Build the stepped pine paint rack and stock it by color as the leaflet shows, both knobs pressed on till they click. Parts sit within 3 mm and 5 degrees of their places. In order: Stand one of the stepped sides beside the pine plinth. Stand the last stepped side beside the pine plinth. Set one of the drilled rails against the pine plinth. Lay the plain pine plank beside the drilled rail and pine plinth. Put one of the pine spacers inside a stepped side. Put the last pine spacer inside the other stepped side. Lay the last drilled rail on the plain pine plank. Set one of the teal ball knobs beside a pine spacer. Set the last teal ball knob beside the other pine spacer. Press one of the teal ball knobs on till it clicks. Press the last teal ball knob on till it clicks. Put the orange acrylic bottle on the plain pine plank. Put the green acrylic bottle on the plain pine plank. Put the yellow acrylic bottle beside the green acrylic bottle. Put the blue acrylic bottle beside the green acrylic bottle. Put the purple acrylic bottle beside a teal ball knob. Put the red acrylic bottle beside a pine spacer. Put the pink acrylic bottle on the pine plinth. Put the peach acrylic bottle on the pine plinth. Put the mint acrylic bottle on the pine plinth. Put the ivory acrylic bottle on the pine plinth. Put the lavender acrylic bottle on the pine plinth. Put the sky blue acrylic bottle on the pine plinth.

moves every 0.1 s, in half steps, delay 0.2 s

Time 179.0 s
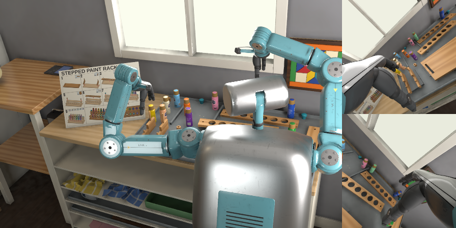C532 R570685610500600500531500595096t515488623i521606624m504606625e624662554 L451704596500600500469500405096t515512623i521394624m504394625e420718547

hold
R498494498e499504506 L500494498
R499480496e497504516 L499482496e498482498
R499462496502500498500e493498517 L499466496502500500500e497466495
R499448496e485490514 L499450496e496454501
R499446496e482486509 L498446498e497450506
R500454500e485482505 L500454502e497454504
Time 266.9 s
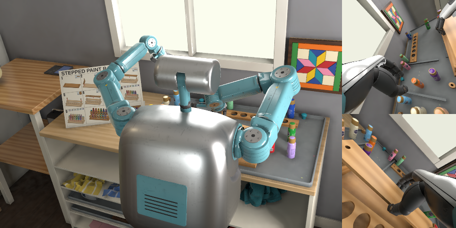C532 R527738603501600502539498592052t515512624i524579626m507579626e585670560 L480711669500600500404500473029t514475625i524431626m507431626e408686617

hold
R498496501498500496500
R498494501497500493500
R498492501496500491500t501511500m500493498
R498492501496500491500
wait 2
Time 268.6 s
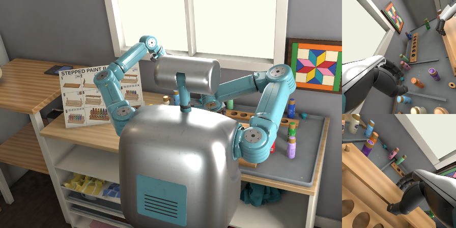C532 R527739603508600499539498592052t516512625i524579626m507578625e581670562 L480711669500600500404500473029t514475625i524431626m507431626e408686617

hold
R500502500
hold
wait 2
R500508500499500503500 L495510513503488497500
R500518500498500505500e504508500 L491524528505476496500
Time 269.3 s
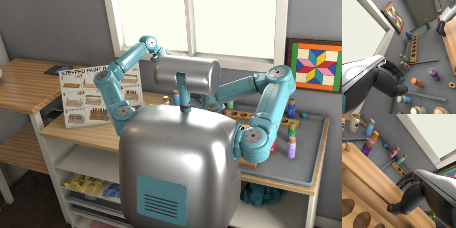C532 R527741603508600499539498592052t516512625i524579626m507578625e581671563 L480711669500600500404500473029t514475625i524431626m507431626e408686617

R500524500499500507500e506510499 L484540547504468494500
R501522502 L480550564506466493500
R503520501 L477558576507466492500
R500516500501500502500t500509499i500496499m500496499 L475562581507466492500
R500508500t500503500i500499500m500498500 L475562581507464492500
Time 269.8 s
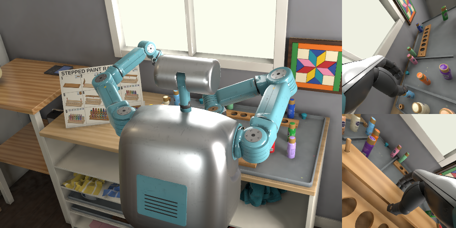C532 R527745603504600498539500592052t516512625i524579626m507578625e582673563 L477718678504600503412505453029t515475625i524431626m507431626e406689617

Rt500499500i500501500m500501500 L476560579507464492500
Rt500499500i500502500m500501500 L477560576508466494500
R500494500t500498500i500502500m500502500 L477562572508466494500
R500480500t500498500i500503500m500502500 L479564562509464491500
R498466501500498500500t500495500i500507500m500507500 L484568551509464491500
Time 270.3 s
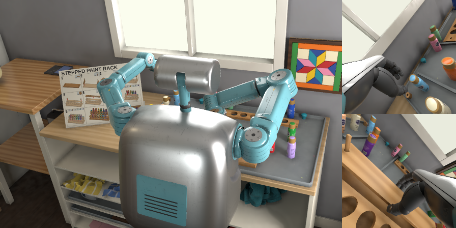C532 R527747603503600499539500592055t516510625i524580626m507580625e583675563 L470734699508599511431514429029t515475625i524431626m507431626e410696618

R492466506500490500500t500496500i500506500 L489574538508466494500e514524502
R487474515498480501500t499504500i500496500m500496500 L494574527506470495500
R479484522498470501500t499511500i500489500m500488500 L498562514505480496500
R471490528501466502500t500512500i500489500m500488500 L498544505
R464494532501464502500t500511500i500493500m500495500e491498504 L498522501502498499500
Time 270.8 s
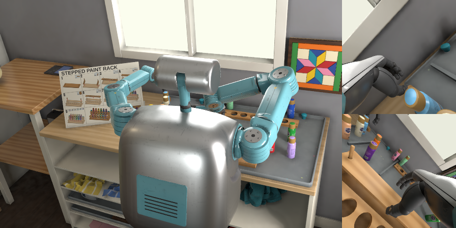C532 R526741605503600499532500595063t516507625i524585626m507585625e584672561 L467753712510598520457522413029t515475625i524431626m507431626e415703619

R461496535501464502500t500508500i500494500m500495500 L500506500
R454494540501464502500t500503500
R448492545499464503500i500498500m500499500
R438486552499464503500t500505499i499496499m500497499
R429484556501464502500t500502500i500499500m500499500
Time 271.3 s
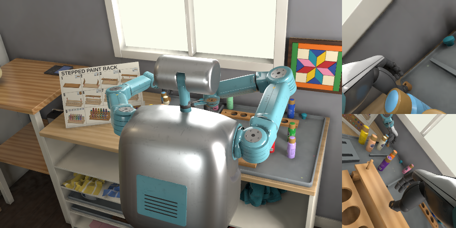C532 R516739613503600499501501600035t515522625i524572626m507571625e581672563 L466758712510597522460524411029t515475625i524431626m507431626e416706619

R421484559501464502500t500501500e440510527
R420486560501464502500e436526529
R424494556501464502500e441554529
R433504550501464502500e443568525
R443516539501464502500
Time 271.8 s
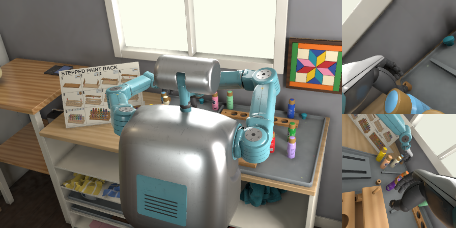C532 R497735628502600499468502595032t515524625i524570626m507570625e568676570 L466758712510597522460524411029t515475625i524431626m507431626e416706619

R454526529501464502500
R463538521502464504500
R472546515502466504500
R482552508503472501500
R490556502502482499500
